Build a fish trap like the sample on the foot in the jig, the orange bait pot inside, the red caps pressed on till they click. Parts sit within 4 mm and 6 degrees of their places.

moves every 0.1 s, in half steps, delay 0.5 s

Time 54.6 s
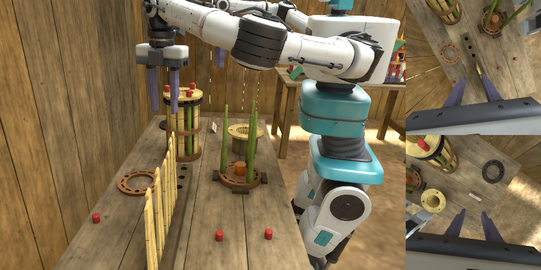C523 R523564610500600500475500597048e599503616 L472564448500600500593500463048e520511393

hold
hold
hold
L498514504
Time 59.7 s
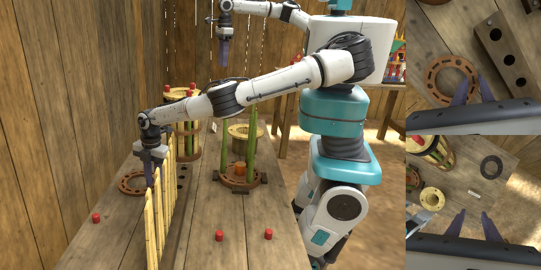C523 R524564611500600500476500597048e599503616 L458647471500600500588500452028e514551431

L556410510500490497500
L557412509500490497500
L559412510500490497500e503454465
L561412511500490497500e504452469
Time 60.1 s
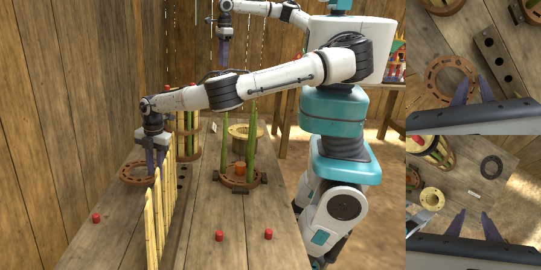C523 R524564611500600500476500597048e599503616 L463629472499600500590501456028e512541420

L561412511499492498500
L561414511499492498500
L560412512502490499500
L560412512502490499500
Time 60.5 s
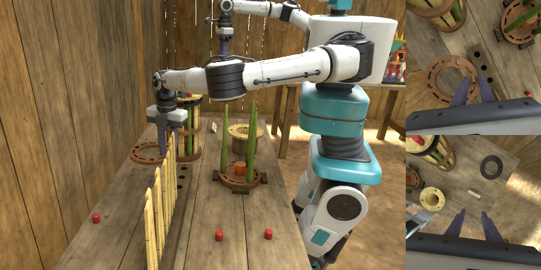C523 R524564611500600500476500597048e599503616 L476610474500600501593500463028e512531410

L563412512500490497500e503458498
L565416513499490498500e504454499
L571424513499492498500
L579434514500492497500
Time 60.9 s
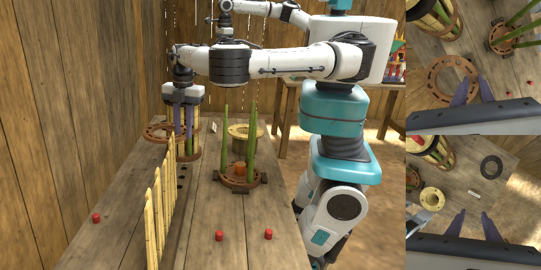C523 R524564611500600500476500597048e599503616 L489591476499600501595501469028e513523405

L591450516500490497500
L597466518500490500500
L603482519500492500500e498474524
L606492519500492497500e496476528
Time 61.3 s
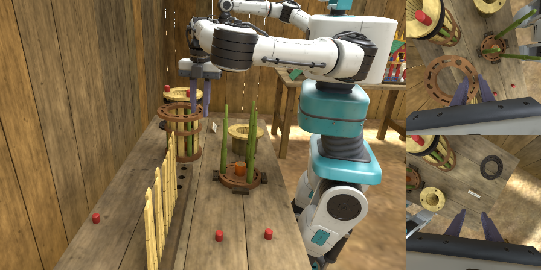C523 R524564611500600500476500597048e599503616 L504574479500600500597500476028e514514404

L606498519500490497500e495478536
L604502521500490497500e494478545
L599504520500492497500
L589508517500494497500
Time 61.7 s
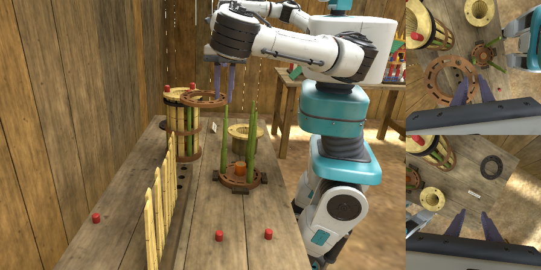C523 R524564611500600500476500597048e599503616 L525567482499600500599501483028e515508408

L561516511
L529522505502500499500
L510516503
hold
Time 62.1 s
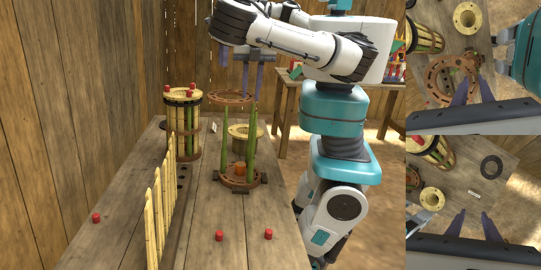C523 R524564611500600500476500597048e599503616 L544568486500600500599500489028e514503417

hold
hold
hold
hold
